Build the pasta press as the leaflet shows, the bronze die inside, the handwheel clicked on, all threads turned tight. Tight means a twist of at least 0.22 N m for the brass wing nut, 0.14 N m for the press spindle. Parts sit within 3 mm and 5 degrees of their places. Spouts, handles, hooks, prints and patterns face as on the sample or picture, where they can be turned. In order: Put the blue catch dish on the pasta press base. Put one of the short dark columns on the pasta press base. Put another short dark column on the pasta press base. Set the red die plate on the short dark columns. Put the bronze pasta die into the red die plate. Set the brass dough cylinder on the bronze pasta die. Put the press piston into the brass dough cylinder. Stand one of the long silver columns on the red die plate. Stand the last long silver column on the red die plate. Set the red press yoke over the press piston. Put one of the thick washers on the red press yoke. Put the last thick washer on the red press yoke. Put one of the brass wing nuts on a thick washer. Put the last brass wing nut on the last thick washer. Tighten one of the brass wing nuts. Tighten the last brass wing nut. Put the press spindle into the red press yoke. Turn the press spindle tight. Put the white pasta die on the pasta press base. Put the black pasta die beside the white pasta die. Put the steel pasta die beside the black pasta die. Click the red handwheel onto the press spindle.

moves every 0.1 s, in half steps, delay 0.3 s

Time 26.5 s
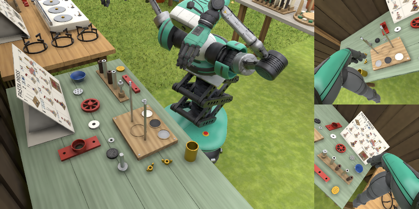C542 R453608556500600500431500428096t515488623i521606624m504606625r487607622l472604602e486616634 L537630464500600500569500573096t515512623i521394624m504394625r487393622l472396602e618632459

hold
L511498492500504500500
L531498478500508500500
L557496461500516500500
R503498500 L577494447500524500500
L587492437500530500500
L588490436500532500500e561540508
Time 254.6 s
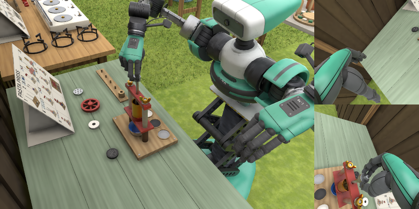C542 R486630433501600500469500405019t514529624i523564625m505563624r491541557l478541551e498603537 L562603335501600500597500525096t515512623i521394624m504394625r487393622l472396602e624627349

R499500499501620501500e533436411
R500498500501620501500
R499498501504620501500e536456391
R499500501503620500500
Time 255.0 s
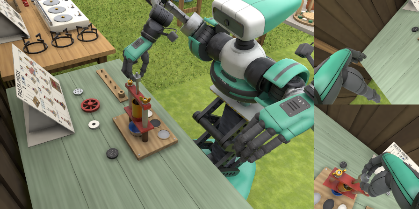C542 R486630433501600499410501457019t514529624i523563625m505563624r490542556l478541551e503590529 L562603335501600500597500525096t515512623i521394624m504394625r487393622l472396602e624626349

R500500500503620500500e531488394
R499500501503620500500
R500500500503612500500e542496406
R500498500503574500500
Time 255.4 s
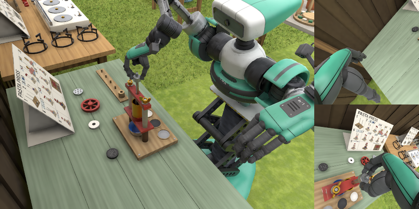C542 R486630433500600499407501537019t514529624i523563625m505563624r490542556l478541551e509581509 L562603335500600500597500525096t515512623i521394624m504394625r487393622l472396602e624626349

R501498501e523492472
hold
hold
hold
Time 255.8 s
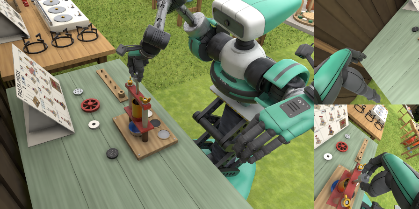C542 R486630433499600500454500589019t514529624i523563625m505563625r490542556l478541551e516581492 L562603335501600500597500525096t515512623i521394624m504394625r487393622l472396602e624627349

R499498501500498500500t503518494i499491497m500492497
R499498501500488500500t499500500i500499500m500499500
R499498501500454500500t500499500i500501500m500501500
R500498500501416499500t500499500i500502500m500502500e492482564
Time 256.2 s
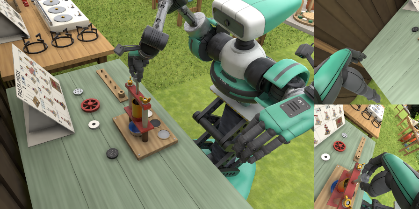C542 R486630433500600500456500590019t514529624i523563625m505563625r490542556l478541551e517580492 L562603335501600500597500525096t515512623i521394624m504394625r487393622l472396602e624626349

R500500500501392499500t500499500i500502500m500502500
R501500501500384500500t499499500i500503500m500503500
R501500501499382499500t500494500i500506500m500507500r500500503l500500502e455526609
R500498500499382499500m501505500r500499504l500499503e440556607
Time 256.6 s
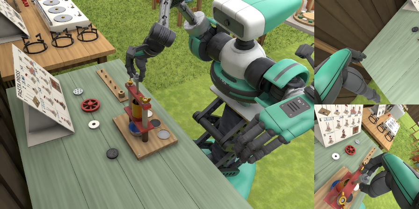C542 R485630433500600500425500566024t514526624i523565625m505565625r490542556l478541551e516578498 L562603335501600500597500525096t515512623i521394624m504394625r487393622l472396602e624626349

R499500499500382500500t501497500m501504500r500498507l501498506
R500500500500382500500l501498505
R501498501499382499500t501501500r500500504l500500503
R501498501499384499500r500500502l500500502e473568566
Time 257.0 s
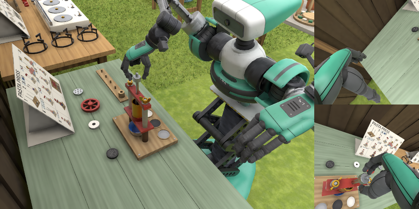C542 R486630432501600500401501490035t514521624i523571625m506571625r490542559l478541553e508583518 L562603335500600500597500525096t515512623i521394624m504394625r487393622l472396602e624626349

R499500501499384499500r500500502l500500502
R500502500500382497500
R499502499500382497500r500500502e473552493
R499500499500382497500t500503500i500498500m500498500r500500501
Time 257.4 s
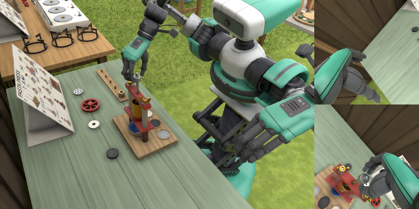C542 R486630433500600500439500420035t515521624i523571625m506572625r490541564l478540558e500597535 L562603335500600500597500525096t515512623i521394624m504394625r487393622l472396602e624627349

R500498500500382497500t500505500i500496500m500496500
R503500500500382497500t500505500m500496500e477526425
R501502499499382499500t500505500i500496500m500496500
R501500499500382500500t500504500i500496500m500496500
